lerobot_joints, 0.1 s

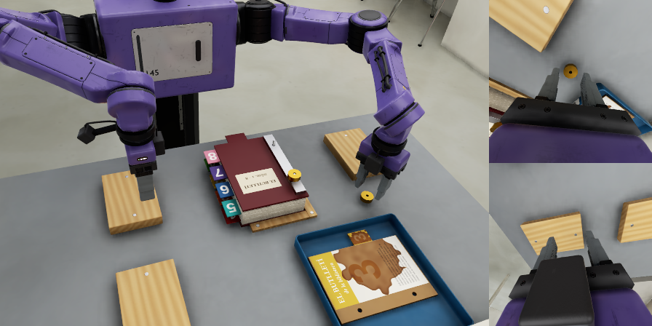R joints 133 36 54 107 -33 -89 -8, 470 -142 106, 0 0 -100, 100 0 0, 58. L joints 102 56 77 83 -49 -107 -3, 566 351 46, -1 0 -100, 89 46 0, 43. Torso joints 616. Base. Camera 1090 -183 726, -68 28 -68, 33 94 6
{"right_j1.pos": 132.6, "right_j2.pos": 36.2, "right_j3.pos": 54.2, "right_j4.pos": 106.6, "right_j5.pos": -32.8, "right_j6.pos": -89.4, "right_j7.pos": -7.9, "right_grip.pos": 62, "left_j1.pos": 102.2, "left_j2.pos": 55.9, "left_j3.pos": 76.7, "left_j4.pos": 82.6, "left_j5.pos": -48.8, "left_j6.pos": -106.7, "left_j7.pos": -2.8, "left_grip.pos": 45, "t1.pos": 615.8, "forward.pos": 0.0, "left.pos": 0.0, "turn_left.pos": 0.0}

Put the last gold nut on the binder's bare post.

{"right_j1.pos": 132.6, "right_j2.pos": 36.2, "right_j3.pos": 54.2, "right_j4.pos": 106.6, "right_j5.pos": -32.8, "right_j6.pos": -89.4, "right_j7.pos": -8.0, "right_grip.pos": 62, "left_j1.pos": 103.0, "left_j2.pos": 55.8, "left_j3.pos": 75.0, "left_j4.pos": 82.6, "left_j5.pos": -48.8, "left_j6.pos": -105.4, "left_j7.pos": 4.4, "left_grip.pos": 45, "t1.pos": 615.8, "forward.pos": 0.0, "left.pos": 0.0, "turn_left.pos": 0.0}
